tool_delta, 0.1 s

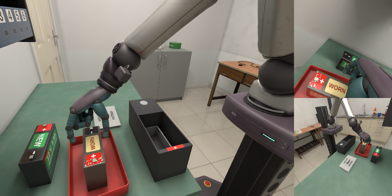R -138 288 315, 7 97 -23, -95 0 -30, 45, tips 15 6 124, 15 88 126, 6 43 71, -10 40 61, -22 40 55. Base. Camera 410, 3 46 89, 100 -6 0

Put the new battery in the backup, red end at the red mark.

R485543480500503499498t500501500i500498500m500500503r500500502l501499504 B500500500
